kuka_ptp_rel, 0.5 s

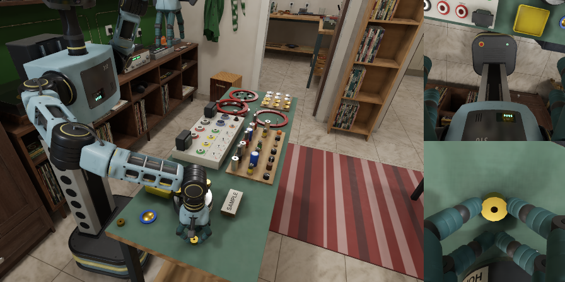R joints 85 42 -107 56 -82 72 4, 580 -363 22, 0 0 -100, -99 -16 0, 19, tips 19 -17 131, 19 18 131, -19 6 128, -19 -7 128. L joints 154 -6 -128 47 -18 111 -46, 412 0 510, 0 0 -100, 0 -100 0, 112, tips 19 66 131, 19 -66 131, -19 -66 131, -19 66 131. Torso joints 675. Base. Camera 702 -811 680, -14 82 -56, 98 19 3

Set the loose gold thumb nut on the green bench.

R: PTP_REL {A1 -0.35, A2 -0.51, A3 -0.35, A4 -0.89, A5 0.40, A6 -0.47, A7 -0.43}
R: GRIP(4.6)
R: SET_thumb({thumb_x 0.0, thumb_y -4.2, thumb_z 1.1})
R: SET_index({index_x 0.0, index_y 5.7, index_z 2.0})
R: SET_middle({middle_x 0.0, middle_y 5.3, middle_z 2.1})
R: SET_ring({ring_x 0.0, ring_y -6.4, ring_z 2.2})
L: PTP_REL {A1 -0.18, A2 -0.19, A3 -0.03, A4 -0.37, A5 -0.03, A6 0.13, A7 -0.06}
